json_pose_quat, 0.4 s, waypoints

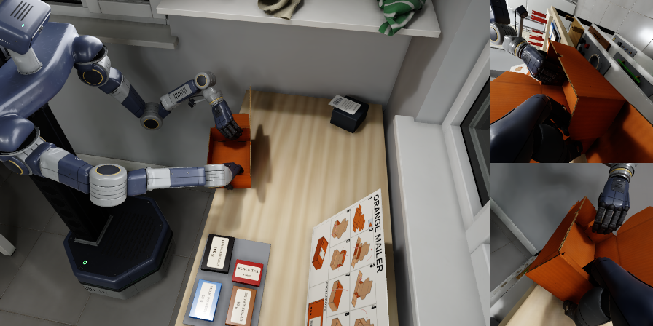R 625 2 817, 21 5 -98, -14 99 2, 4, tips 13 39 122, 20 57 124, 4 60 124, -12 61 121, -27 65 109. L 586 229 851, 57 10 -81, -20 98 -2, 16, tips 15 -31 124, 21 -63 125, 4 -62 125, -13 -63 121, -27 -63 109. Base. Camera 854 -754 1872, -15 63 -76, 98 21 -1
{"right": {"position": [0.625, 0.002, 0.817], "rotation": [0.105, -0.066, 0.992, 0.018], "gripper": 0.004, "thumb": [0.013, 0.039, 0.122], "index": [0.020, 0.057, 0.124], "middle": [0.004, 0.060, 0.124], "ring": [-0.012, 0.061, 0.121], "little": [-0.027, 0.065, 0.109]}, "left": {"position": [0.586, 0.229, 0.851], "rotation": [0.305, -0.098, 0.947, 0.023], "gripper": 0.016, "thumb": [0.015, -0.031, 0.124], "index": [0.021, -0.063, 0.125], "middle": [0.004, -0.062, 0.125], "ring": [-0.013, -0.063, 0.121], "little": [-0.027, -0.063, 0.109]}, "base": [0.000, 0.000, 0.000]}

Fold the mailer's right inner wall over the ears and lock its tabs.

{"right": {"position": [0.624, 0.002, 0.806], "rotation": [0.102, -0.068, 0.992, 0.012], "gripper": 0.000, "thumb": [0.017, 0.055, 0.116], "index": [0.020, 0.051, 0.122], "middle": [0.004, 0.057, 0.123], "ring": [-0.012, 0.060, 0.121]}, "left": {"position": [0.570, 0.233, 0.906], "rotation": [0.243, -0.128, 0.962, -0.001], "gripper": 0.029, "thumb": [0.015, -0.023, 0.124], "index": [0.021, -0.070, 0.125], "middle": [0.004, -0.070, 0.125], "ring": [-0.012, -0.071, 0.121], "little": [-0.027, -0.073, 0.109]}}
